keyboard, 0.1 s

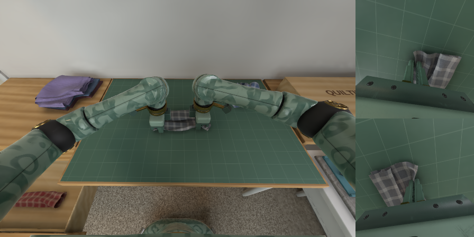R 89 468 330, 0 100 0, 0 0 -100, 2. L -71 468 317, 0 100 0, 1 0 100, 8. Base. Head 0 52. Camera 1282, 0 78 62, 100 0 0

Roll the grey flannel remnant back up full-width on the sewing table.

L> x5
